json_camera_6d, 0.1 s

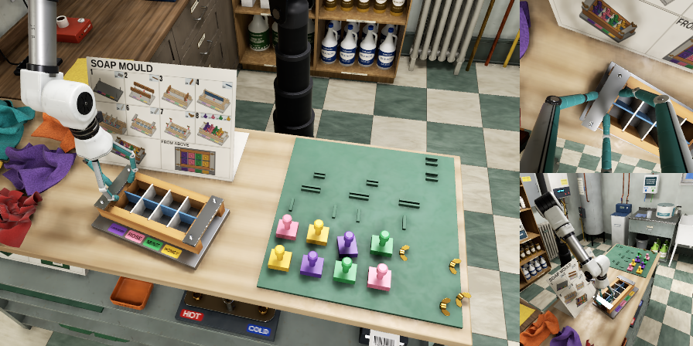R -367 33 1103, 7 62 78, 90 29 -32, 49, tips 0 -25 201, 29 17 200, -29 17 199. Base. Camera 914, -6 -64 -76
{"arm": {"position": [-0.367, 0.033, 1.103], "rotation": [0.422, -0.726, 0.543, 0.903, 0.289, -0.317], "gripper": 0.049, "thumb": [0.000, -0.025, 0.201], "index": [0.029, 0.017, 0.200], "middle": [-0.029, 0.017, 0.199]}, "base": [0.000, 0.000, 0.000]}

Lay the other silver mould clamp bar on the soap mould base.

{"arm": {"position": [-0.367, 0.037, 1.108], "rotation": [0.423, -0.725, 0.544, 0.903, 0.290, -0.316], "gripper": 0.034, "thumb": [0.000, -0.009, 0.196], "index": [0.027, 0.006, 0.199], "middle": [-0.027, 0.006, 0.198]}, "base": [0.000, 0.000, 0.000]}
